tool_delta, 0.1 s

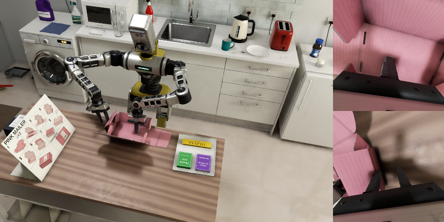R -362 1315 1408, 26 93 -26, -91 33 25, 41. L -153 1357 1361, -5 98 -19, -97 0 25, 0. Base. Camera 1373, 2 65 76, 100 -3 0

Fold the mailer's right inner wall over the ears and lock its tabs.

R503516505530505506501 L498499513500499500501 B500500500
